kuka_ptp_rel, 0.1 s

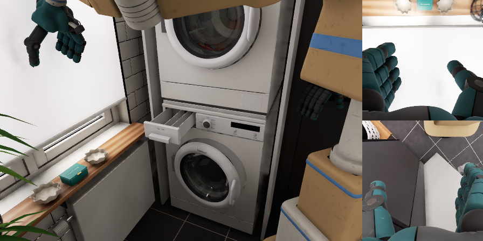R joints 0 4 109 4 -109 -89, 373 -257 929, 0 0 -100, 0 100 0, 156, tips 0 -96 181, 43 93 184, 14 93 184, -14 93 184, -43 93 184. L joints 36 72 50 49 -81 -74, 534 825 1260, 32 32 -89, -71 71 0, 106, tips 0 68 181, 43 -64 184, 14 -64 184, -14 -64 184, -43 -64 184. Torso joints 729. Camera -418 663 1424, 85 -25 -46, -31 -95 -5

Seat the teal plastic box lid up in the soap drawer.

R: PTP_REL {A1 0.03, A2 -0.11, A3 -0.07, A4 -0.12, A5 0.05, A6 -0.04}
L: PTP_REL {A1 -0.04, A2 0.00, A3 0.08, A4 0.02, A5 -0.01, A6 0.06}
L: GRIP(107.2)
SET_torso({t1 -6.0})
